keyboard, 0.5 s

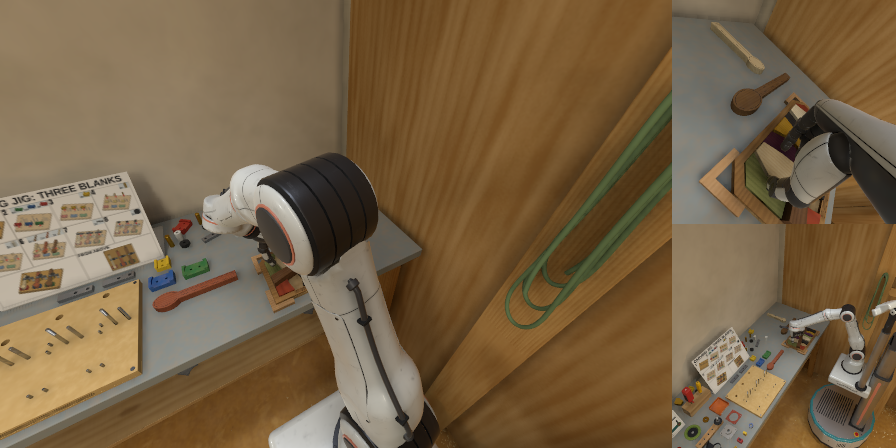R -173 635 569, -1 100 0, 75 1 66, 31, tips 21 30 176, 21 104 178, 9 61 105, -14 57 92, -30 56 83. Base. Camera 672, 0 66 75, 100 0 0

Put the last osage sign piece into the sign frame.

> a4 r79 w1 q2 z3 thumb 0 -2 0 index 0 3 0 little 0 -1 1
